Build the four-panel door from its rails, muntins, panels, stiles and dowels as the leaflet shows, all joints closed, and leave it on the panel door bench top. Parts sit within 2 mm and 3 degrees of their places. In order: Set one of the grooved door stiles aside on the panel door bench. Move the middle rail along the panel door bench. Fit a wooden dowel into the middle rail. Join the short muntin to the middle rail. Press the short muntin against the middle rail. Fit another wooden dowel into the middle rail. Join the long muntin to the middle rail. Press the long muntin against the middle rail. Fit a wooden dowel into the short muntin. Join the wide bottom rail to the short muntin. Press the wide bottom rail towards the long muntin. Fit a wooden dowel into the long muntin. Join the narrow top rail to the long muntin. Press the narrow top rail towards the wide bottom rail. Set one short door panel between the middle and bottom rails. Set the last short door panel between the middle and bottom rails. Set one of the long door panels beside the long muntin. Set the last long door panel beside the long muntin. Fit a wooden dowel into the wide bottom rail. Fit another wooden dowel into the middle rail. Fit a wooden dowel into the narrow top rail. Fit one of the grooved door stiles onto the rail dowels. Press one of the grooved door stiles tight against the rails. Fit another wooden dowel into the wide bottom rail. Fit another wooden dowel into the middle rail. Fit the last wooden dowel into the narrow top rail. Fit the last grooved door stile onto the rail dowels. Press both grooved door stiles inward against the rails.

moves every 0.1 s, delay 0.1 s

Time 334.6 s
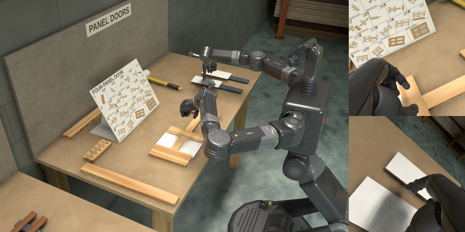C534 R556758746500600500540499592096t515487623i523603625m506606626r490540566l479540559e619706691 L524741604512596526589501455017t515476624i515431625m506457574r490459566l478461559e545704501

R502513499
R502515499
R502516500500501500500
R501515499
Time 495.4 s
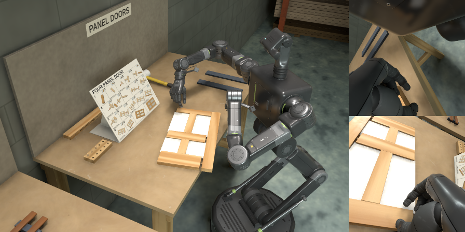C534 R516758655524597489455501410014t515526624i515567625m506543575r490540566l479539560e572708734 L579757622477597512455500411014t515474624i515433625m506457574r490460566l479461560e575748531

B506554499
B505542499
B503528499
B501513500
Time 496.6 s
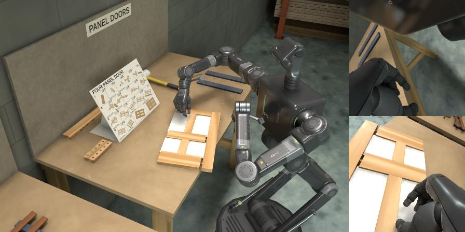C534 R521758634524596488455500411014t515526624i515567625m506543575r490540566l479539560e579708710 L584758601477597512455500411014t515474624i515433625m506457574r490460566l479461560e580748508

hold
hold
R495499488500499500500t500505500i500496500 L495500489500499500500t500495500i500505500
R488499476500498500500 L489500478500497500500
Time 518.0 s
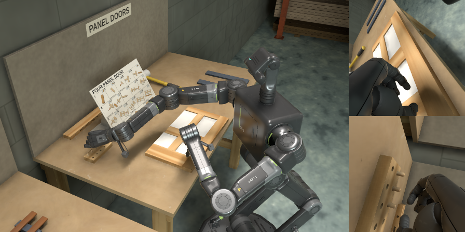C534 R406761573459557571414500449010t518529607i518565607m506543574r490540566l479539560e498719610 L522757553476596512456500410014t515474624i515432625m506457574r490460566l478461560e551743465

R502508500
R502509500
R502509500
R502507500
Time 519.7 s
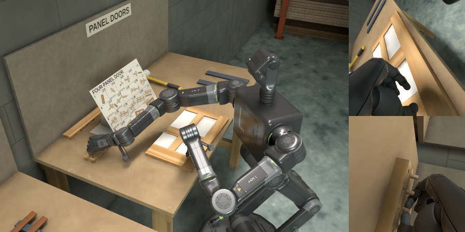C534 R407767573459557571414500449000t517535607i519555609m506543574r490540566l479539560e498722609 L522757553476596512456500410014t515474624i515432625m506457574r490460566l478461560e551743465

Rt501502498i501496497m500500498r500500498l500500498
R501498500i501495497m500500497r500500497
R501495500t500504498m500500497l501500497
R502492500m500500497r500500497
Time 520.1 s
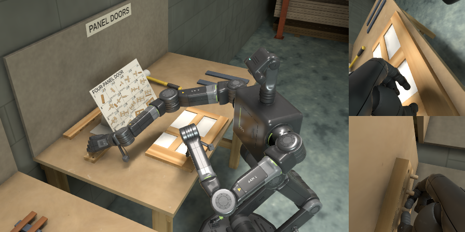C534 R407767573459557571414500449000t518535606i519554608m507543572r490540564l479539558e498722609 L522757553476596512456500410014t515474624i515432625m506457574r490460566l478461560e551743465

R502488500m500500497r500500497l501501498e498492501
R501485500m500500497r500500497l500500498
R501480500m500500497r500500497l500500498
R502478499
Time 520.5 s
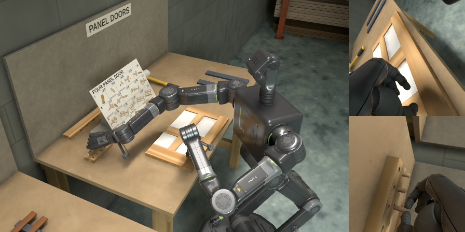C534 R407762573458557571414500449000t517535606i519554608m507544568r490540560l479540555e498719610 L522757553476596512456500410014t515474624i515432625m506457574r490460566l478461560e551743465

R501478499m500500497r500501498l500501498
R501481499
R501488500
Rm500501499r499501499l500501499
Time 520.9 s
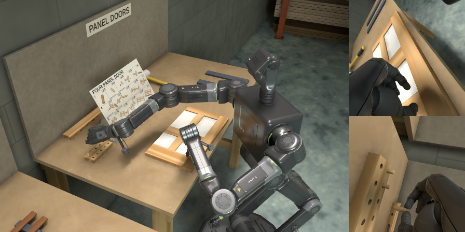C534 R407755573458557571414500449000t517535606i519554608m507544565r491541559l479541553e497716611 L522757553476596512456500410014t515474624i515432625m506457574r490460566l478461560e551743465

hold
hold
R507498500497499497500
R512498501494498494500
R518498503490496490500
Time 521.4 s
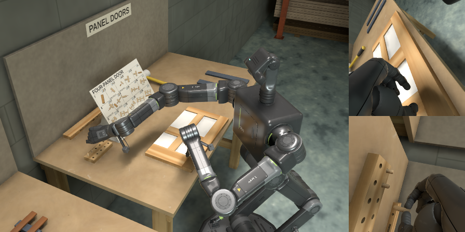C534 R408755573460560569414501449000t517535606i519554608m507545565r490542558l478542552e498716612 L522757553476596512456500410014t515474624i515432625m506457574r490460566l478461560e551743465

R522498503488495488500
R525497503486495487500
R525496502486495486500e506495527
R525496503486495486500e506495525
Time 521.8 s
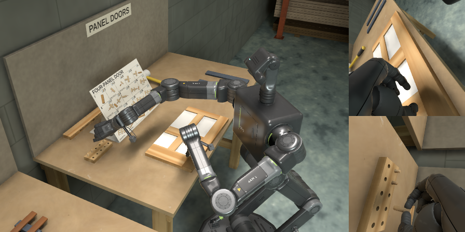C534 R417755574467577554419506442000t517535606i519554608m507545565r490542558l478542552e499715623 L522757553476596512456500410014t515474624i515432625m506457574r490460566l478461560e551743465

R525496503486495486500
R525497503486495485500
R525497503486495485500
R524497503486495486500
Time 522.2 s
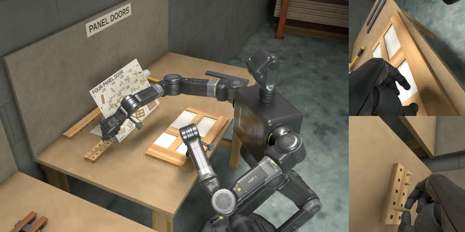C534 R427755574481591536425510435000t517535606i519554608m507545565r490542558l478542552e502714634 L522757553476596512456500410014t515474624i515432625m506457574r490460566l478461560e551743465

R524498503486495486500
R524498503486495486500
R524498504486495486500
R525498503485495486500
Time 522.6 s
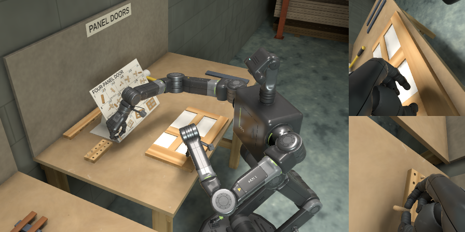C534 R437755575497598517432511428000t517535606i519554608m507545565r490542558l478542552e505715642 L522757553476596512456500410014t515474624i515432625m506457574r490460566l478461560e551743465

R525499503485495485500
R524500503486495485500
R523502503486495486500
R524505503486494486500
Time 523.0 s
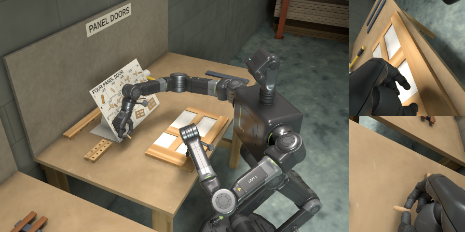C534 R448755576517598498439509421000t517535606i519554608m507545565r490542558l478542552e509718648 L522757553476596512456500410014t515474624i515432625m506457574r490460566l478461560e551743465

R524508503486494486500
R524512503486495486500e508510509
R523515503487495486500t502504499r500501499
R521518502489496489500
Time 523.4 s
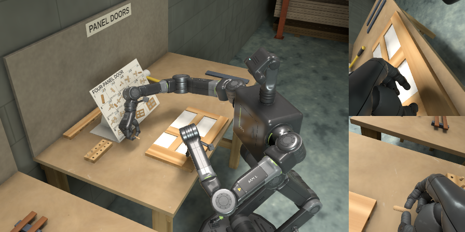C534 R458759577537591481447504415000t517535606i519554608m507545565r490542558l478542552e513723652 L522757553476596512456500410014t515474624i515432625m506457574r490460566l478461560e551743465

R519521499491497491500
R515524498494498494500
R511525497
R508522497
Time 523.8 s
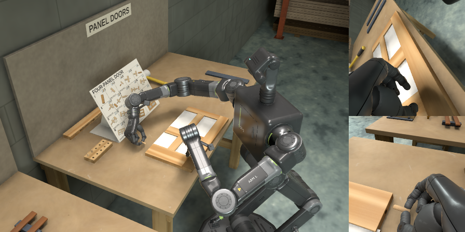C534 R465769577548583473451500413000t518535606i519554608m507545565r490542557l478542552e516729654 L522757553476596512456500410014t515474624i515432625m506457574r490460566l478461560e551743465

R506516497
R503508498
hold
hold
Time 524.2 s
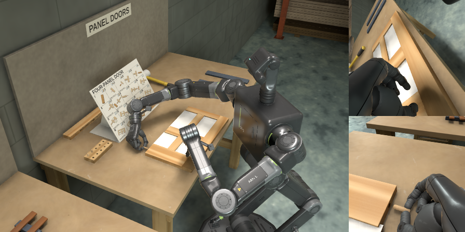C534 R466774576548583473451500413000t518535606i519554608m507545565r490542557l478542552e517731654 L522757553476596512456500410014t515474624i515432625m506457574r490460566l478461560e551743465

hold
R503499498500499500500
R504499498500498500500
R505499497500497500500
R504498497
R504498497
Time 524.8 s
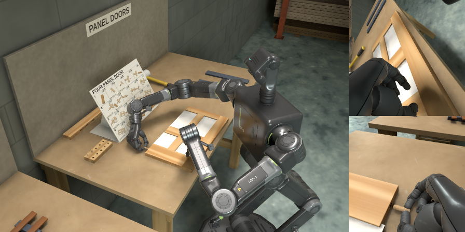C534 R468774576549583474453500411000t518535606i519554608m507545565r490542557l478542552e517732654 L522757553476596512456500410014t515474624i515432625m506457574r490460566l478461560e551743465

R504499498500499500500
R504499499
R504499498
R504498498
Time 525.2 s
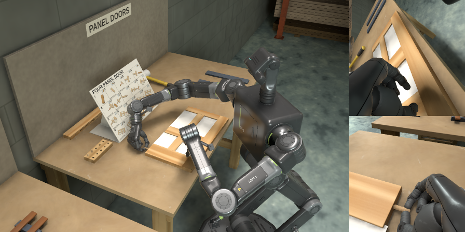C534 R469774575549583475454500411000t518535606i519554608m507545565r490542557l478542552e517732654 L522757553476596512456500410014t515474624i515432625m506457574r490460566l478461560e551743465

R504499498
hold
hold
hold
Rt500502499i500498499
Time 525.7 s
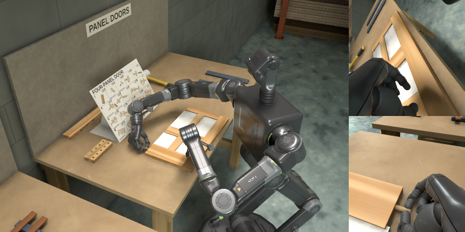C534 R469774575549583475454500411000t518535606i519554608m507545565r490542557l478542552e517732654 L522757553476596512456500410014t515474624i515432625m506457574r490460566l478461560e551743465

Rt500499500i500499500
Ri500501500
Rt500498500i500502500
R502499499t500498500i500502500
Rt500497501i499503500
Rt500492502i499510500m500499504r500500502l500499502
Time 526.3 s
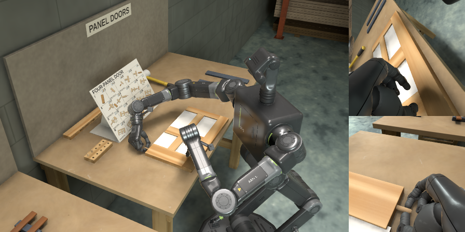C534 R470774575549583475454500411003t518532606i519557608m507545565r490542557l478542552e517732654 L522757553476596512456500410014t515474624i515432625m506457574r490460566l478461560e551743465

Rt499493500i499511499m500500506r500500504l500500503
Rt499496499m500500506r500499504l500498505
Rm499500505l500499503
Rm499499504r500500502l500500502
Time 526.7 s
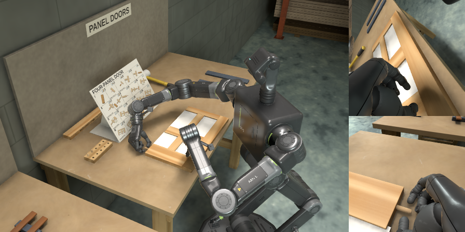C534 R469774575549583475454500411015t517526606i518567607m507544571r490542561l478540556e517732654 L522757553476596512456500410014t515474624i515432625m506457574r490460566l478461560e551743465

Rr500500502l501500502
hold
Rr500500502
Rr500500502
Rl500499501
Rr500499501
R501498500r500499501
R499494501
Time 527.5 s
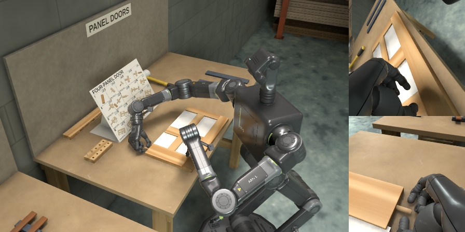C534 R469774575549583475454500411014t517526606i518568607m506543574r490541565l478539560e517732654 L522757553476596512456500410014t515474624i515432625m506457574r490460566l478461560e551743465

R496489502
R494481503
R492475504500500501500t500503500i500498500
R490471503500500503500t500502500i500499500
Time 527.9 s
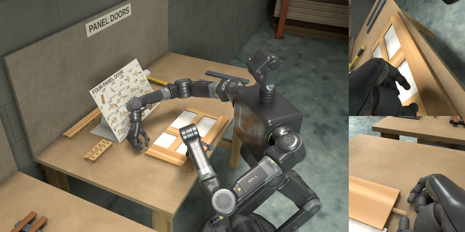C534 R467768576549583475454500411014t517527606i518567607m506543574r490541566l478539560e516730654 L522757553476596512456500410014t515474624i515432625m506457574r490460566l478461560e551743465

R488469501501499506500t500504499i500497499m501500497r500500497l501501498
R485471498502497510500t500499500i499500500m500501500r500500501l501500500e490486493
R481474495503495514500t500501500i500498500m500501500r500500499l500500499e489486491
R479479494503494517500t500500501i500500501m500500502r500500502l500500501
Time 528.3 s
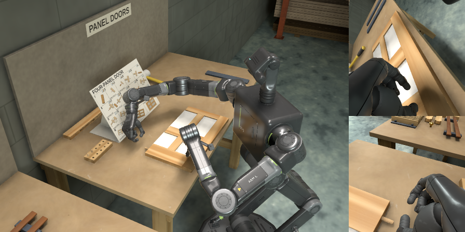C534 R460757576539590478458496409011t517528606i517566607m506544573r490541565l479539559e513724652 L522757553476596512456500410014t515474624i515432625m506457574r490460566l478461560e551743465

R478483494504494518500t500501500i500498500m500500501r500500501
R477485494504494518500t500499500i500500501m500500501
R477488493504495519500t500499500
R478493493503495519500
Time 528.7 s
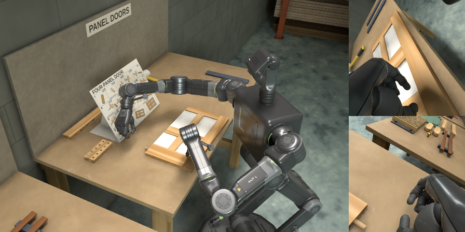C534 R449751574516597485467491406011t517529606i517565608m506543574r490541566l479539559e509722647 L522757553476596512456500410014t515474624i515432625m506457574r490460566l478461560e551744465

R478496494503494519500
R478498494504494518500i500500499
R478498494504495519500
R478499493503495519500
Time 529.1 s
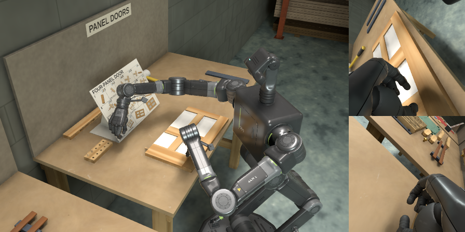C534 R440751572495599489477488403011t517528606i518566608m506544574r490541566l479539559e507721644 L522757553476596512456500410014t515474624i515432625m506457574r490460566l478461560e551744465

R478499494503494519500
R478499494504494519500e497499493
R477499494504494519500
R478499493503494519500
